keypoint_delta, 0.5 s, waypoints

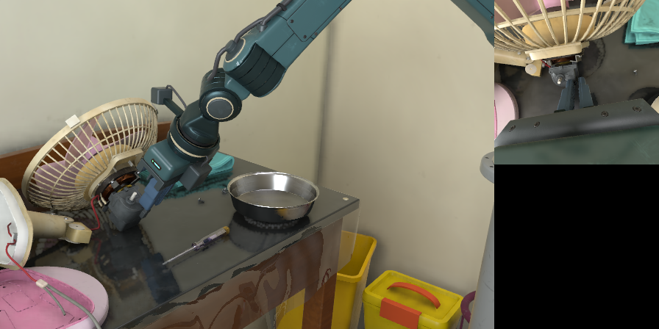R -125 370 833, -46 82 34, 54 -4 84, 10. Camera 426, 1 35 94, 100 -4 0

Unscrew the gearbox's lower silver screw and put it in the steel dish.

R501500501484484519513517478
